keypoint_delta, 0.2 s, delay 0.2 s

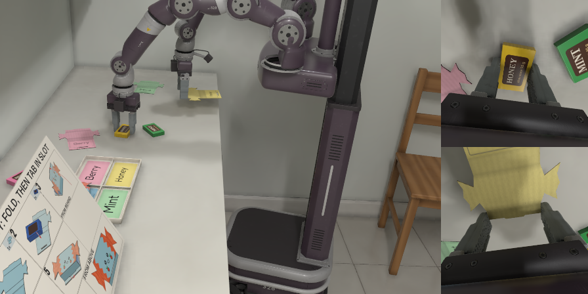R -96 637 1656, -1 100 0, 17 1 -98, 79. L -270 696 1436, 1 100 0, 98 -1 -18, 43. Base. Camera 712, 3 46 89, 100 -7 0

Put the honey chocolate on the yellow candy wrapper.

R496510431445498461489495498 L500500500495501501504501499 B500500500
